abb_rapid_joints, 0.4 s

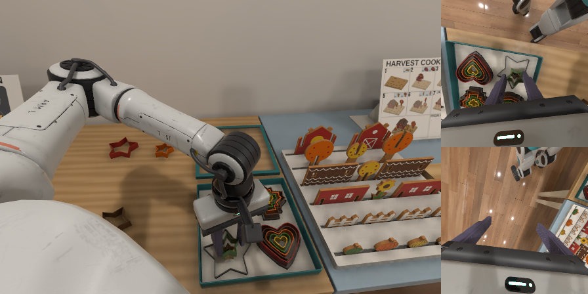R joints 155 78 -117 118 -61 115 -102, 300 -369 324, 0 0 -100, 56 83 0, 128. L joints 86 53 -100 132 -100 82 -36, 324 188 54, 0 0 -100, -90 44 0, 45. Torso joints 398. Base. Head 40 40. Camera 135 55 526, 58 49 -64, 65 -76 0
T_ROB_R: MoveAbsJ [154.7,77.6,-117.4,117.5,-60.7,115.4,-102.3], vmax, fine, tool0;
T_ROB_R: g_MoveTo 128.0;
T_ROB_L: MoveAbsJ [86.4,52.9,-99.5,131.8,-100.0,82.2,-36.3], vmax, fine, tool0;
T_ROB_L: g_MoveTo 44.5;
Set_torso [397.7];
Set_base [0.0,0.0,0.0];
Set_head [40.2,40.1];

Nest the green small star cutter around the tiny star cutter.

T_ROB_L: MoveAbsJ [83.9,52.5,-101.0,130.8,-103.3,80.5,-36.2], vmax, fine, tool0;
T_ROB_L: g_MoveTo 36.6;
Set_head [40.1,40.1];
